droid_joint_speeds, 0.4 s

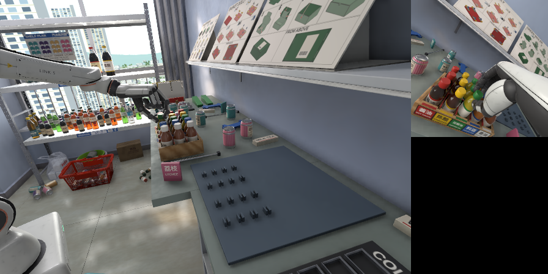R joints -27 -5 111 -82 59 73, 641 107 987, 36 -18 -91, 81 -42 40, 20, tips 20 43 176, 33 85 177, 9 83 178, -14 60 80, -31 60 72. Torso joints 305. Base. Camera 291 -667 1219, 55 74 -39, 78 -63 -8

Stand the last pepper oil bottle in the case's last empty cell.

[0.00, 0.03, 0.08, -0.07, -0.05, 0.15, 0.96, 0.000, 0.000, 0.000, 0.000, 0.000, 0.000, 0.000, 0.000, 0.000, 0.000, 0.000, 0.000, 0.000, 0.000, 0.000, 0.000, 0.000, 0.000, 0.000]
